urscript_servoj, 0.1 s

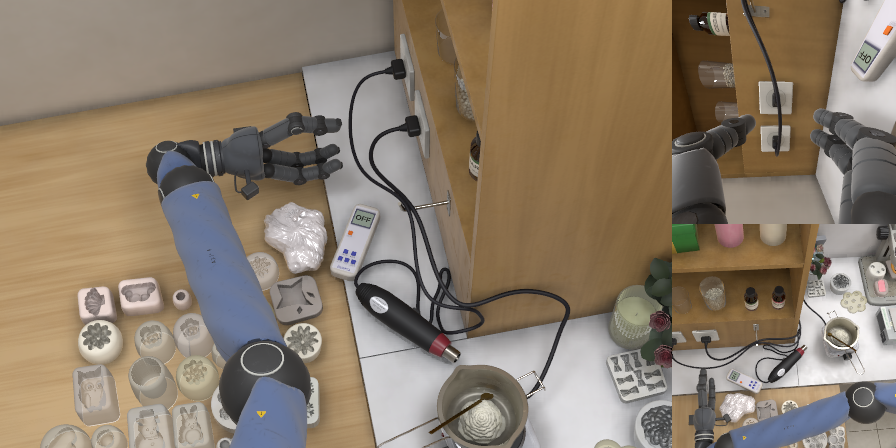R joints 70 12 -85 28 -5 -105 -64, 1083 -465 131, 0 -100 -7, 3 7 -100, 75, tips 0 -49 177, 15 48 178, -15 48 178. Torso joints 650. Camera 48 -400 1677, 49 -3 -87, -17 -98 -6
servoj([1.2260, 0.2033, -1.4784, 0.4896, -0.0879, -1.8328, -1.1235])
rq_move(129)
set_thumb([0.000, -0.049, 0.177])
set_index([0.015, 0.048, 0.178])
set_middle([-0.015, 0.048, 0.178])
set_torso([0.650])

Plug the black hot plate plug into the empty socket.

servoj([1.2248, 0.1880, -1.4775, 0.4770, -0.0881, -1.8377, -1.1209])
rq_move(128)
set_thumb([0.000, -0.050, 0.177])
set_index([0.015, 0.049, 0.178])
